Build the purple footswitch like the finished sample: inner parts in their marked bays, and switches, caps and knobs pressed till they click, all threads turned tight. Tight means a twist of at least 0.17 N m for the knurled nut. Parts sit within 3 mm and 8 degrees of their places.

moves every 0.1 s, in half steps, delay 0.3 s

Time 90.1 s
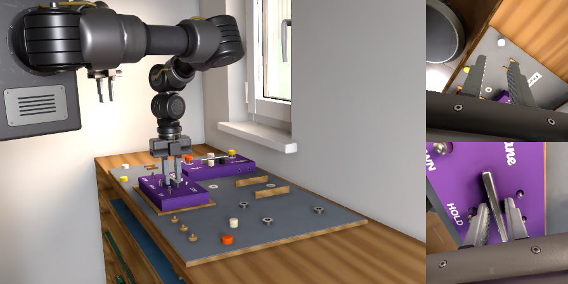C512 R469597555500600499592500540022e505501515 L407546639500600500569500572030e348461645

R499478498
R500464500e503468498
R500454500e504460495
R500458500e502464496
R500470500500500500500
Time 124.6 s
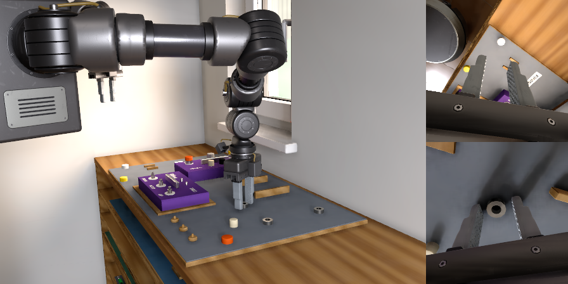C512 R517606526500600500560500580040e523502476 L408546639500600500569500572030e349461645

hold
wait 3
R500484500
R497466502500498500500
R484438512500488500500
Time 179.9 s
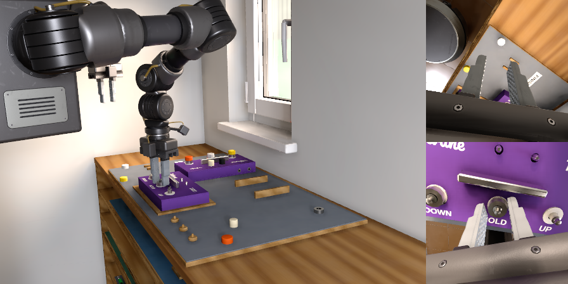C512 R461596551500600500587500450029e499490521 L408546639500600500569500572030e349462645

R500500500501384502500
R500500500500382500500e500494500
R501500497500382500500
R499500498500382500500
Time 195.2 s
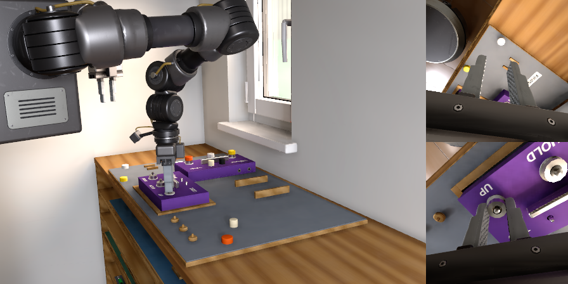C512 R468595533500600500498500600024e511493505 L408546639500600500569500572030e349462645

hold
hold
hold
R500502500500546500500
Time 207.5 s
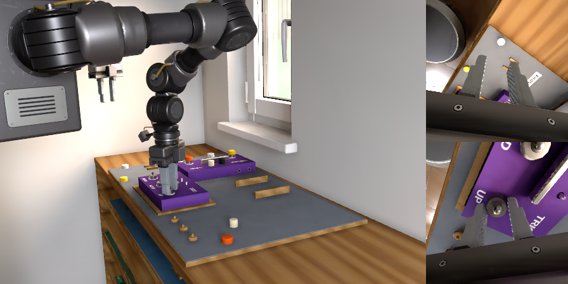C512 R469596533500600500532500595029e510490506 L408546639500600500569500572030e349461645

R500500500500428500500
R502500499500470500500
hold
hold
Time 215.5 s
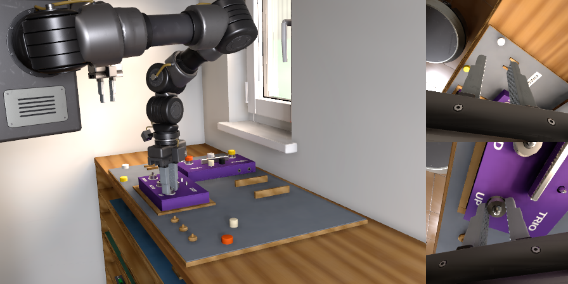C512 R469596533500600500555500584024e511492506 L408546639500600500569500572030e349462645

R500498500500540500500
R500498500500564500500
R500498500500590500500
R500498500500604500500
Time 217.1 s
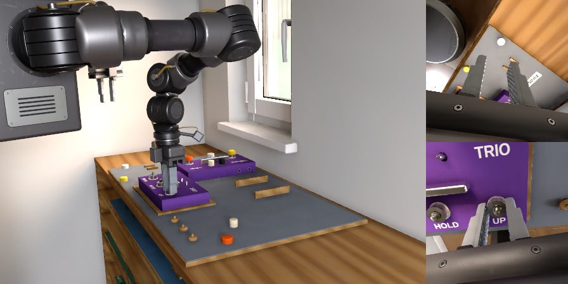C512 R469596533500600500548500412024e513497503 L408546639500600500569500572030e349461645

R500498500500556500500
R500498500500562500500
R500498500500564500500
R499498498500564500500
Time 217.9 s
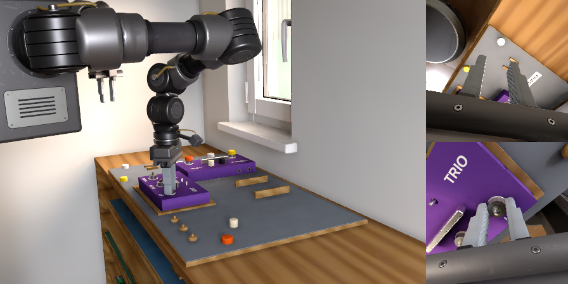C512 R469596533500600500475500403024e513498503 L408546639500600500569500572030e349462645

R500498500500562500500
R500500500500482500500
hold
hold
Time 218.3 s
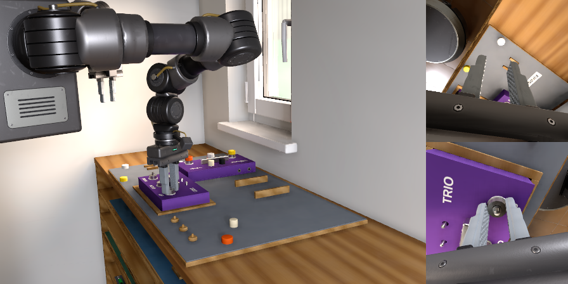C512 R469596533500600500436500423024e513500502 L408546639500600500569500572030e349462645

hold
hold
R500500500500512500500
R500500500500522500500
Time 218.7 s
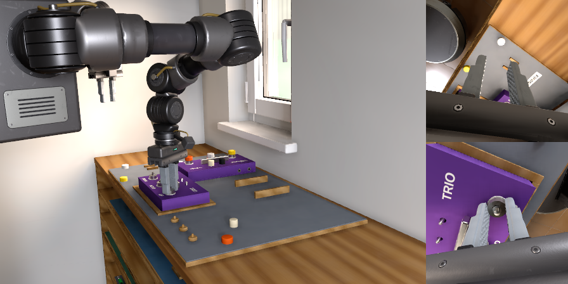C512 R469596533500600500447500415023e513499502 L408546639500600500569500572030e349462645

R500500500500518500500
hold
hold
R500500500500524500500
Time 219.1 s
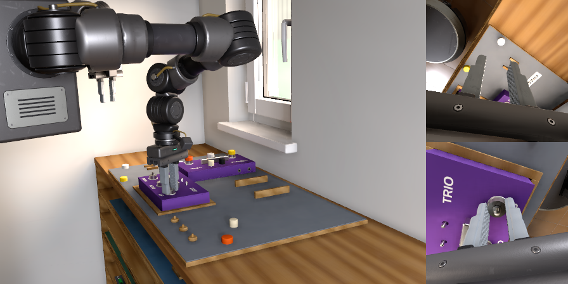C512 R469596533500600500439500421023e513500502 L408546639500600500569500572030e349462645

R500500500500548500500
R500500500500560500500
R500500500500558500500
R500500500500498500500
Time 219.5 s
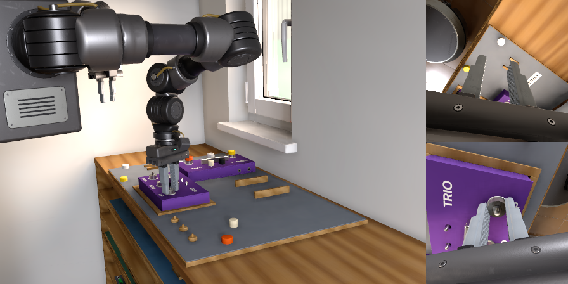C512 R469596533500600500430500428022e513500502 L408546639500600500569500572030e349462645

hold
hold
hold
hold
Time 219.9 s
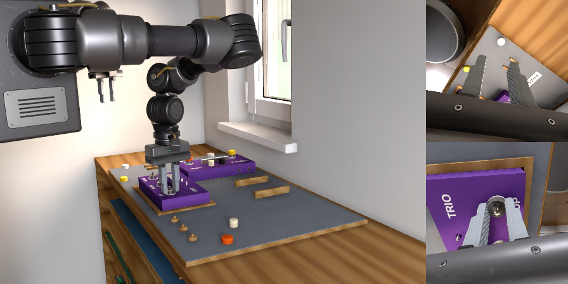C512 R469596533500600500419500442022e513501502 L408546639500600500569500572030e349462645

R500500500500510500500
R500500500500520500500
R500500500500518500500
R500500500500510500500
hold
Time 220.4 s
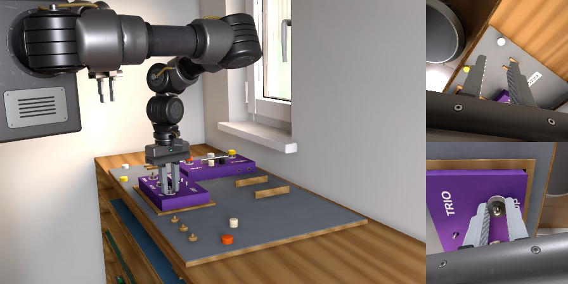C512 R469596533500600500419500442022e513501502 L408546639500600500569500572030e349462645

hold
R500500500500502500510
R500500500500502500507
hold
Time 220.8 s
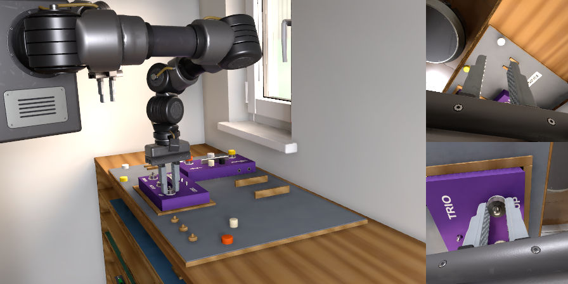C512 R469596533500600500414500448022e513502502 L408546639500600500569500572030e349462645

hold
hold
hold
hold
hold
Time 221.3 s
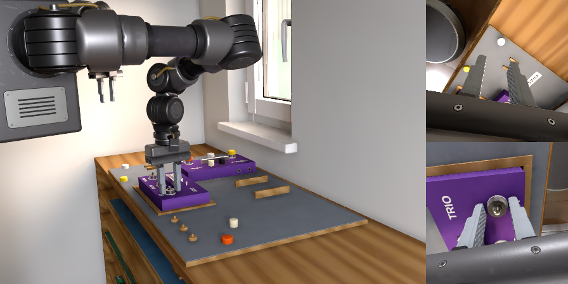C512 R469596533500600500414500449032e513502502 L408546639500600500569500572030e349462645

hold
hold
R503486494500500500512
R509472483
R526462457
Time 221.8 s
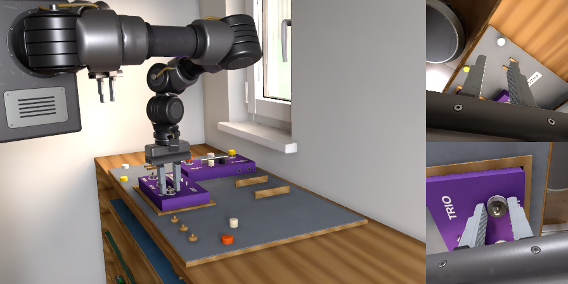C512 R469596533500600500414500449029e513502502 L408546639500600500569500572030e349462645

R544464428e536462419
R560476401e544470384
R568490385
R570500381
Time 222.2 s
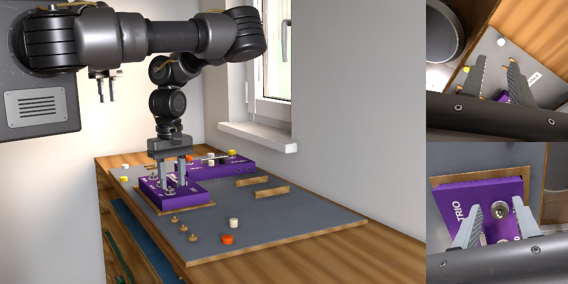C512 R472591527500600500414500449041e516498497 L407547639500600500569500572030e349462645

R570502381
R570500381
R568500382e490498323
R563502390500500500500e475500337
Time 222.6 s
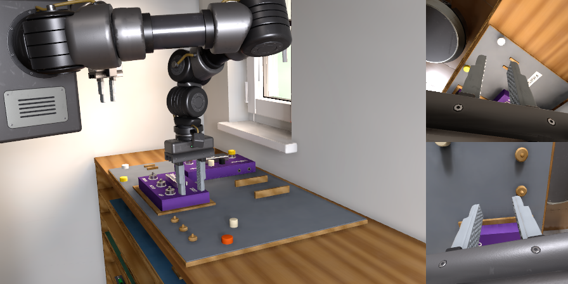C512 R486589504500600500414500449041e524494470 L408546639500600500569500572030e349462645

R557504403e467504362
R540508433e473504409
R525510460e483504450
R512508484e493506483
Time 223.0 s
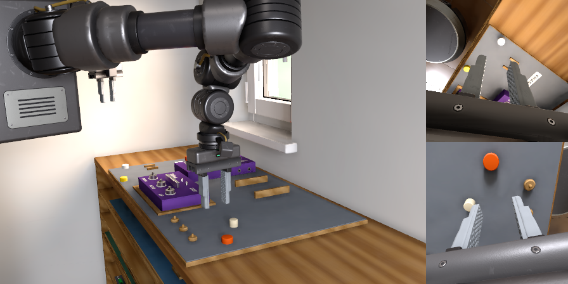C512 R500589481500600500414500449041e523495434 L408546639500600500569500572030e349462645

hold
hold
hold
hold
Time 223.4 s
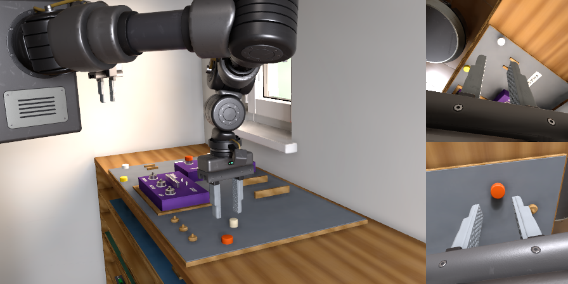C512 R505591473500600500414500449041e519496421 L408546639500600500569500572030e349462645

R500514500
R500530500
R499546498
R499552498
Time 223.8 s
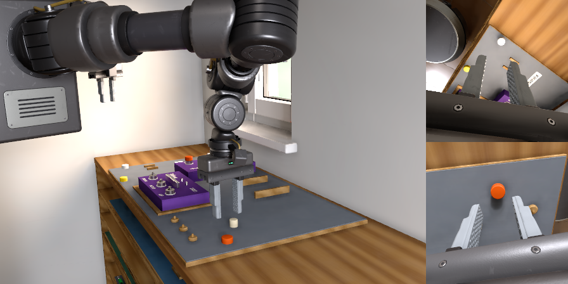C512 R505591473500600500414500449041e519496421 L408546639500600500569500572030e349462645

R499550498
R498542501
R500528500
R500516500
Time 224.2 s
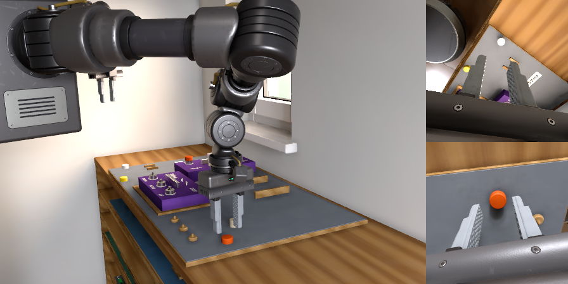C512 R505600473500600500414500449041e520501422 L408546639500600500569500572030e349462645

hold
hold
hold
R500500500500500500460
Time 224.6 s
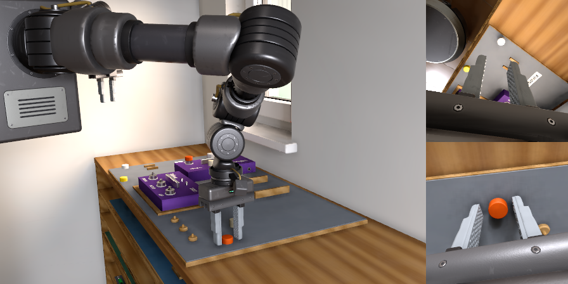C512 R505606473500600500414500449041e520505423 L408546639500600500569500572030e349462645

hold
hold
hold
hold
hold
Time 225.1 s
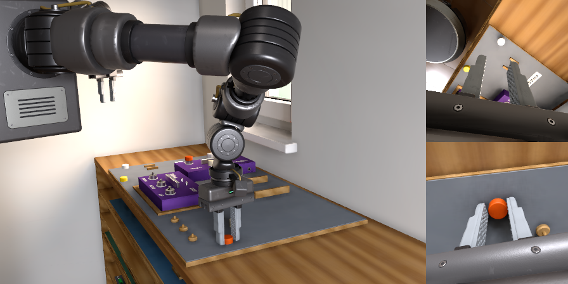C512 R505606473500600500414500449024e520505423 L408546639500600500569500572030e349462645

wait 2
R500484500
R497466502500496500500
R489440513500476500500
R479424531500454500500e511452531 Le500500500
R461430560500436500500
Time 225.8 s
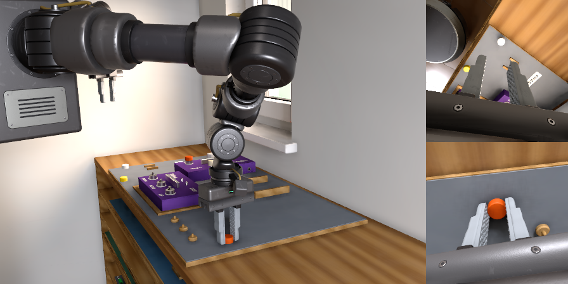C512 R505605473500600500414500449024e520504423 L408546639500600500569500572030e349462645

R442450584498428501500
R431474600498426501500
R427492606500426500500e516492668
R426500607501426502500e499498671
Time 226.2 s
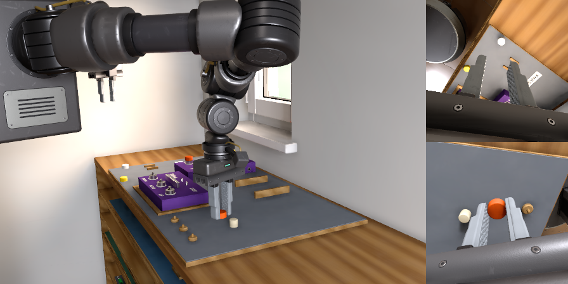C512 R500591480500600501432501427024e522496429 L408546638500600500569500572030e349462645

R425500606501424502500
R423500607501424502500
R424500604500426500500e458486656
R433502596500432500500e450476637
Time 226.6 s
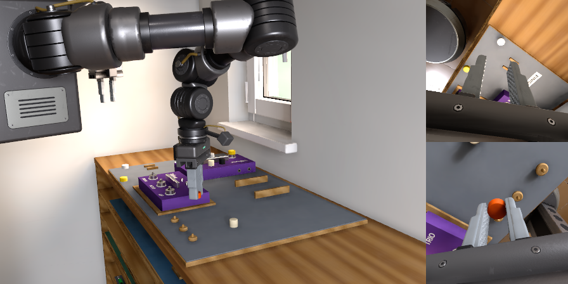C512 R486588500500600500478500402024e525494463 L408547639500600500569500572030e349462645

R442504584500440500500e449484612
R458508559501458502500
R476510535503474501500
R491508512503488501500
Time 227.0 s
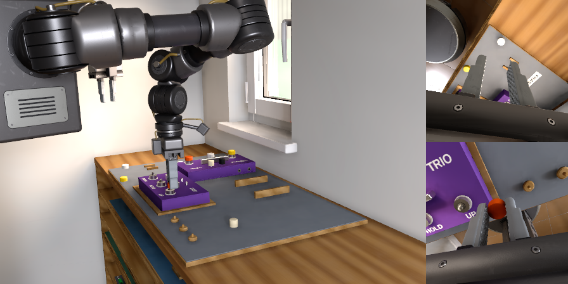C512 R470588521500600499530499405024e517492495 L408546639500600500569500572030e349462645

hold
R500500500
R500500500500500500500
hold
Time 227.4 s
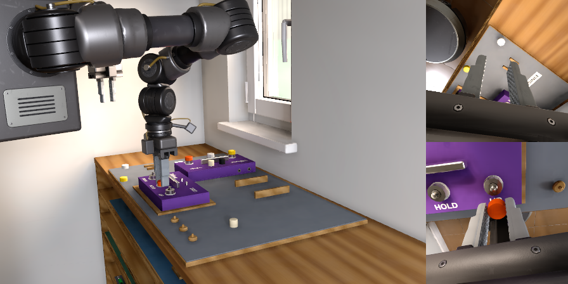C512 R464590530500600500551500414024e512493505 L408547639500600500569500572030e349462645

hold
R516500507
R527500515
R527502515
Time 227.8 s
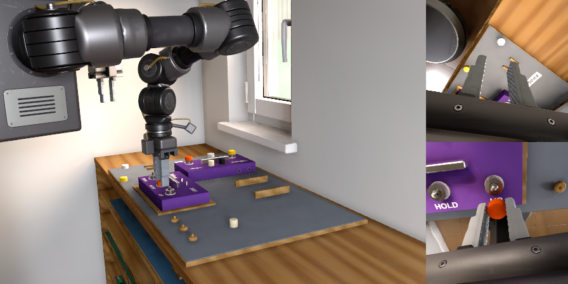C512 R464590530500600500551500414024e512493505 L407546639500600500569500572030e349462645

R517506509
R509508504
R503510501
R500512500
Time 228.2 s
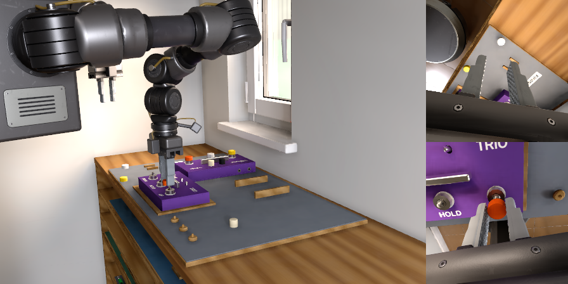C512 R468590532500600500551500414024e513493503 L408546639500600500569500572030e349462645

R500514500
R500516500
R500524500
R500528500
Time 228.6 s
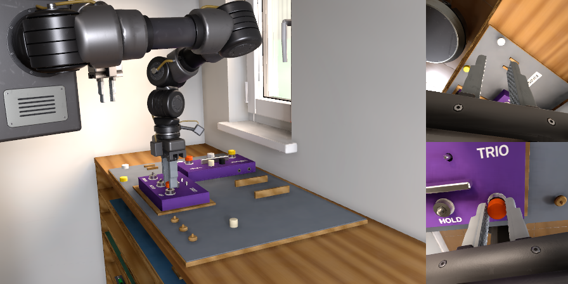C512 R469592533500600500551500414024e513495502 L407546639500600500569500572030e349461645

R500520500
R500520500
R500518500
R500506500
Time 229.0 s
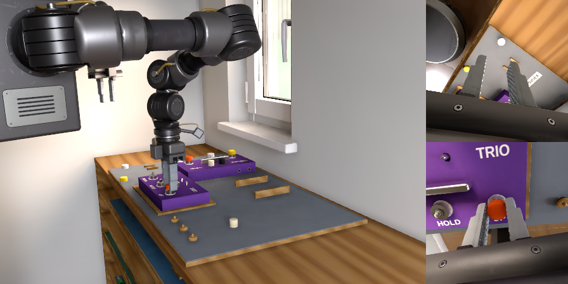C512 R469594533500600500551500414024e513497502 L407546639500600500569500572030e349461645

R502494499
R502492499
hold
R500494500
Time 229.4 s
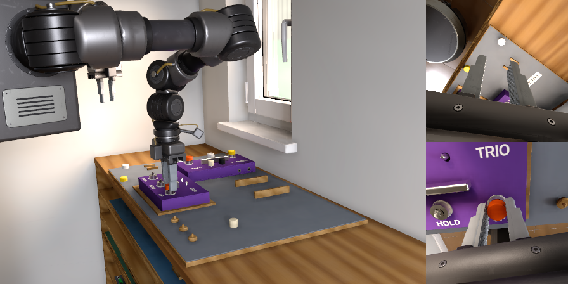C512 R469594533500600500551500414024e513497502 L407546639500600500569500572030e349462645

hold
hold
R500500500
hold
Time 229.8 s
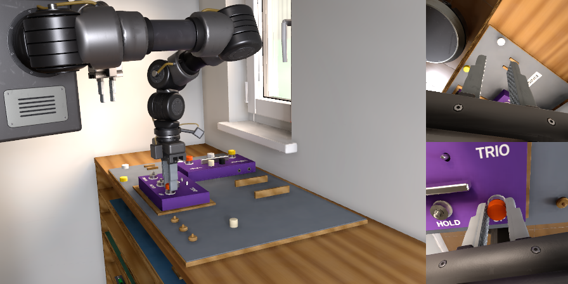C512 R469594533500600500551500414024e513497502 L408546639500600500569500572030e349462645

hold
hold
R500496500500500500510
hold
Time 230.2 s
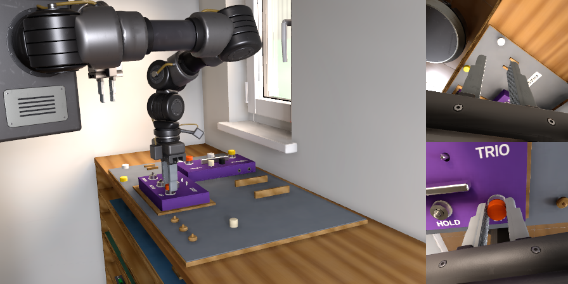C512 R469594533500600500551500414024e513497502 L408546639500600500569500572030e349461645

hold
hold
hold
hold
R502486499
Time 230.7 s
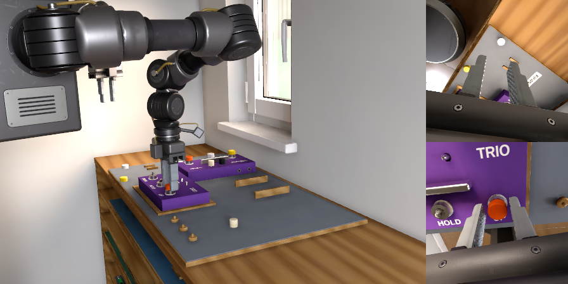C512 R469594533500600500551500414034e513496502 L408546639500600500569500572030e349461645

R503470498
R516454484
R534452467
R560468440
R581488421500500500503
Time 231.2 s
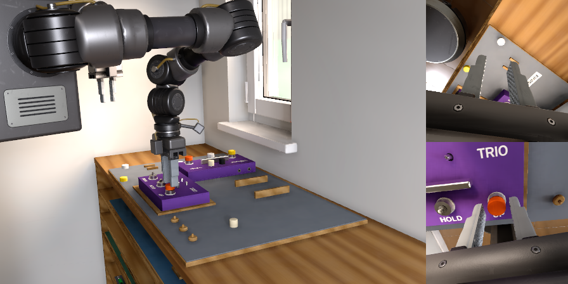C512 R470590533500600500551500414034e513494502 L408546639500600500569500572030e349462645

R590500411e540492369
R591500410
R590500411
R588502412
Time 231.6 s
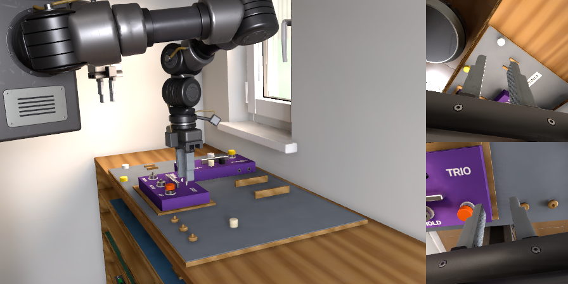C512 R483584520500600500551500414034e520489485 L407547639500600500569500572030e349462645

R580514422
R564524435e497514414
R542530460
R520526482
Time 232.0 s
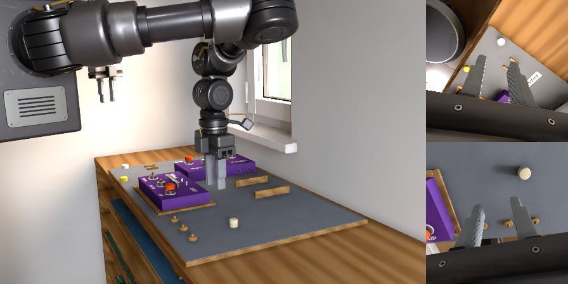C512 R501585502500600500551500414037e525488457 L407546639500600500569500572030e349462645

R506516494
hold
hold
hold
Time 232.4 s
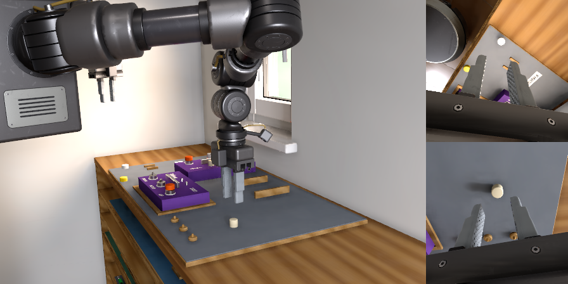C512 R509590495500600500551500414037e525492444 L408546639500600500569500572030e349462645

R500514500
R501530502
R500544500
R500550500
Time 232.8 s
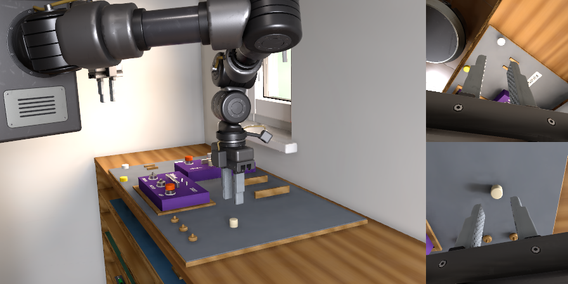C512 R509591495500600500551500414037e525492444 L408546639500600500569500572030e349462645

R500548500
R500540500
R500528500
R500516500
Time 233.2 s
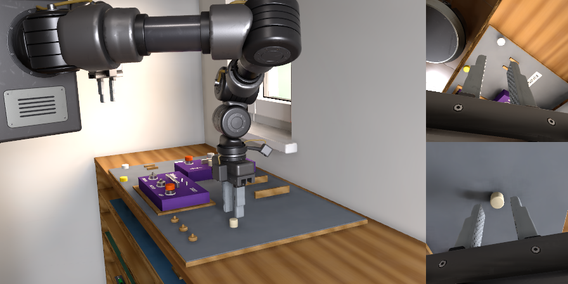C512 R509600495500600500551500414037e525498446 L408546639500600500569500572030e349462645

R500506500
hold
hold
R500500500500500500463
